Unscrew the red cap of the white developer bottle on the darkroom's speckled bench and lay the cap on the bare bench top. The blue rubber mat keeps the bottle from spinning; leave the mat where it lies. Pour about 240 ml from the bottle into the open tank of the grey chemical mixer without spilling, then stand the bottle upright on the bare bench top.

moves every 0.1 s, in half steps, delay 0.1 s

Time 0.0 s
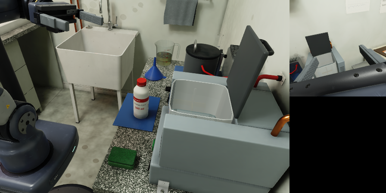C537 R468541375588507452454485413110e398524321

hold
R502502502506500499500
R505506503516502497500
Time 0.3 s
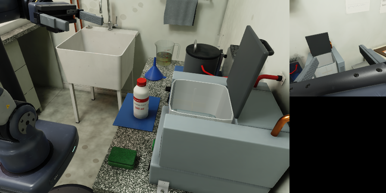C537 R468542375588507452454486413110e398524321

R510514509533506492500
R515522516553508487500
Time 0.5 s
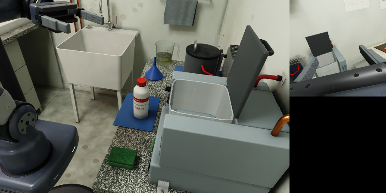C537 R469543375587510452453493412110e398524322

R520530523570512484500
R525536528584518482500
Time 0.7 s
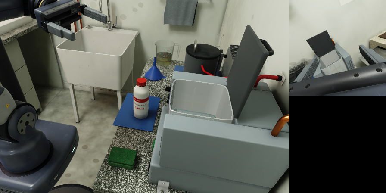C537 R470545377586516452450516415110e398523325

R528540532592524479500
R526540532594528478500
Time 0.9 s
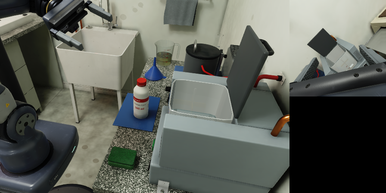C537 R473549381584526452446546429110e397521329

R526540532594532480500
R526540532594538480500
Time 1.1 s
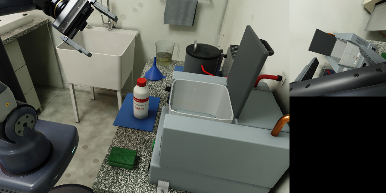C537 R476554385581536454444570456110e397520334

R526538532590544481500
R526538532586546482500
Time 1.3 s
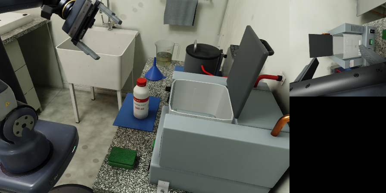C537 R479558388577546456445583492110e397519338

R526538532585552484500
R523538531583556486500
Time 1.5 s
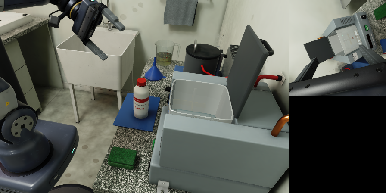C537 R482563392572555459453583529110e398518342

R524538533579560487500
R524538533575564488500
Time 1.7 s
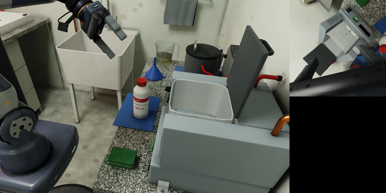C537 R484567396566564462467571562110e399517347

R524538533573568490500
R524538533572572492500
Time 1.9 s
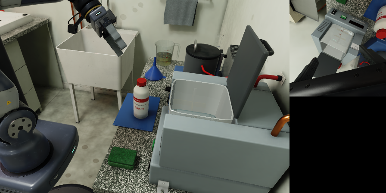C537 R487571400560572465488551585110e402516352

R524538533566574493500
R524538533562578496500
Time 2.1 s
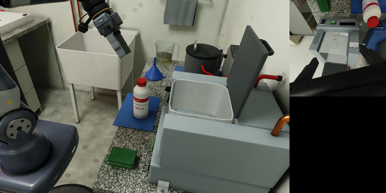C537 R489575403552579469515527595110e404516356

R522536533559580498500
R522536533557584499500
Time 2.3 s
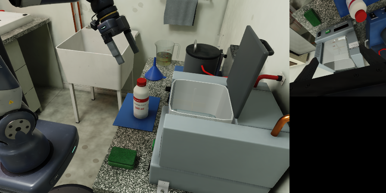C537 R492580407545585473543506590110e408516360

R524534533551586502500
R524534533547588504500
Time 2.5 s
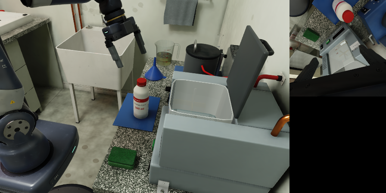C537 R494584411537590478569489571110e412516364

R522536533542590507500
R520536533538592510500
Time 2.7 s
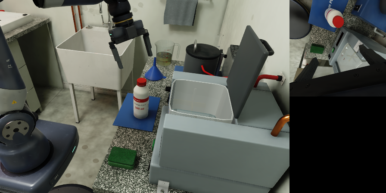C537 R497588415528595483589481542110e417517368

R521534531535592513500
R521532531531594513500
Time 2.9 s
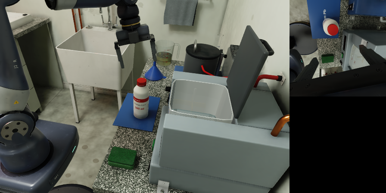C537 R499592419518598488598482506110e423518372

R519530529525586514500
R516526526518574513500
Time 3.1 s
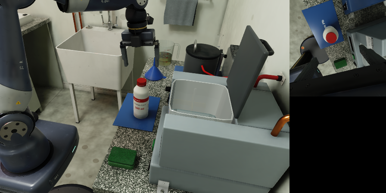C537 R502595423509599493595489470110e429520376

R511518518512556512500
R506510511510538509500
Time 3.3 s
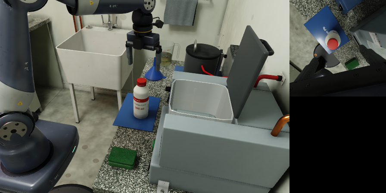C537 R503598426503600497584496446110e433522378

R503504506505520503500
hold
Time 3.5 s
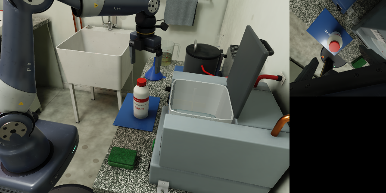C537 R504599427500600500577500437110e436523379

hold
hold
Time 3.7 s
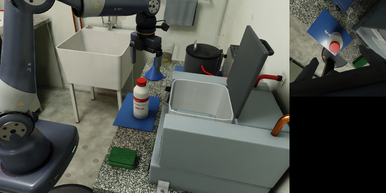C537 R504599427500600500577500436110e436523379

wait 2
R497498496
hold
R497498496
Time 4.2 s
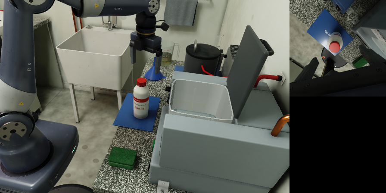C537 R504599427500600500577500436110e436523379

hold
hold
R496510499502502500479
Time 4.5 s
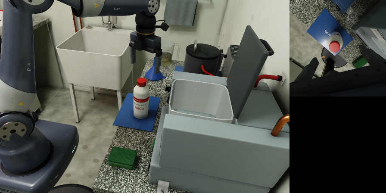C537 R504599427500600500577500436110e436523379

R492526501502502500460
R488544504500502500460
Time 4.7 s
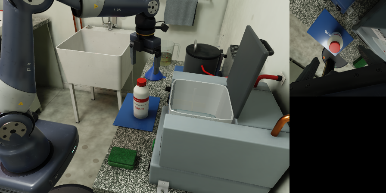C537 R504601427500600500576500435100e436523379

R489556506500500500460
R490558504500500500468
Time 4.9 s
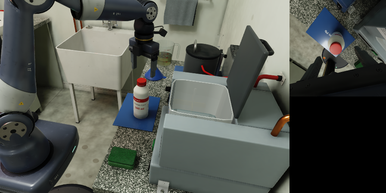C537 R502606428500600500576500435082e436524380

R492550501
R496536499
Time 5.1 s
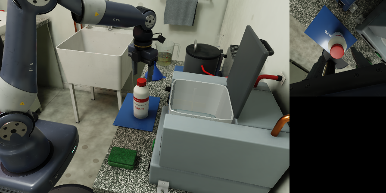C537 R502612428500600500576500435064e437524381

R498522498
R500508498
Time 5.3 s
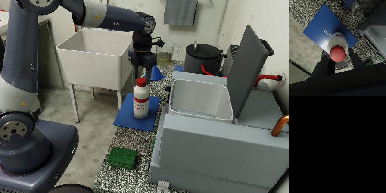C537 R501616428500600500576500435055e438525382

hold
R499498496500500500460
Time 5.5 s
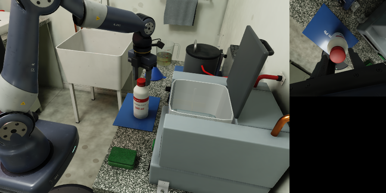C537 R501617428500600500576500435055e438525382

R497498496500500500460
R498498498500500500460
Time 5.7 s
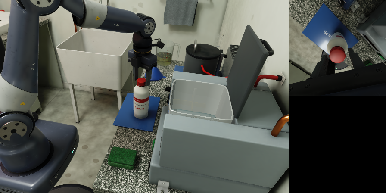C537 R501617428500600500576500435050e438525382

R498498498500500500460
R500498498500500500490
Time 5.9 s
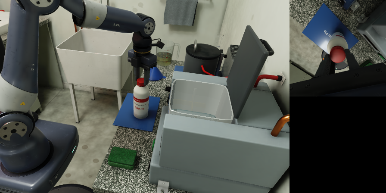C537 R501617428500600500576500435039e438525382

R500498498500500500490
R500498498500500500490
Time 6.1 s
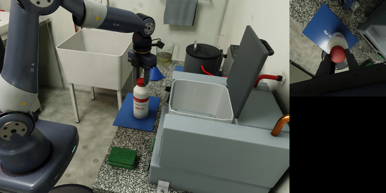C537 R501617428500600500576500435038e438525382

hold
hold
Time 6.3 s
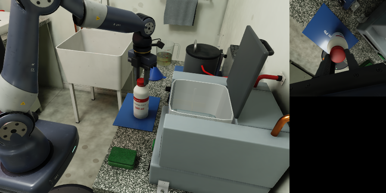C537 R501617428500600500576500435038e438525382

hold
hold
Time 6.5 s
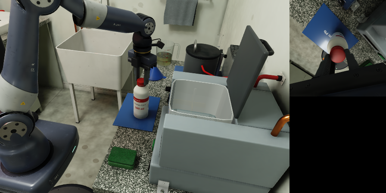C537 R501617428500600500576500435038e438525382

R500508498
R500518498
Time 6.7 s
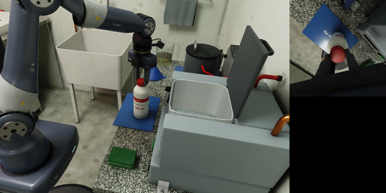C537 R501617428500600500576500435038e438525382

R500524498
R500530498500498500500
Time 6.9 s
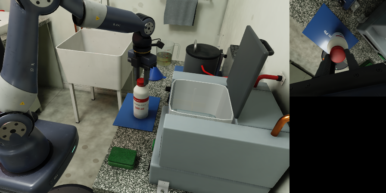C537 R501617428500600500576500435038e439525382

R500532498500486500500
R500532498500466500500
